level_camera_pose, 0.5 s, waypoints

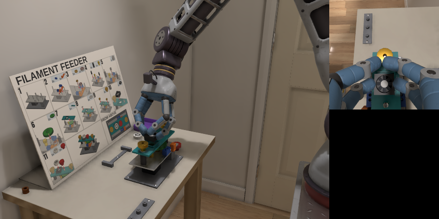R -42 365 749, -24 82 -52, -90 1 43, 0, tips 18 -10 144, 18 6 142, -18 20 146, -18 -21 146. Base. Camera 495, 0 37 93, 100 1 0
R489591437476582448410501543000t500500500i500500500m500500500r500500500 B500500500

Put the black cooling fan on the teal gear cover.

R489593437476582448410501543000t500500499m500485495r500516495
